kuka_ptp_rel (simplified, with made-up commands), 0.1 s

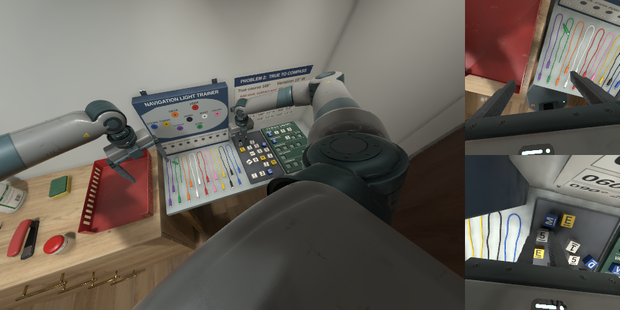R joints 61 66 -92 93 75 -62 51, 527 -494 27, 1 0 -100, -35 -94 0, 25. L joints 86 14 -95 98 -95 84 -95, 560 -21 222, 0 0 -100, 0 -100 0, 128. Torso joints 856. Base. Camera 110 -52 751, 43 -39 -81, -67 -74 0

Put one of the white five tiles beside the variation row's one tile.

R: PTP_REL {A1 0.09, A2 0.05, A3 0.04, A4 0.08, A5 0.06, A6 -0.13, A7 -0.01}
R: GRIP(0.0)
L: PTP_REL {A1 0.00, A2 -0.03, A3 0.00, A4 -0.06, A5 0.01, A6 0.01, A7 -0.03}
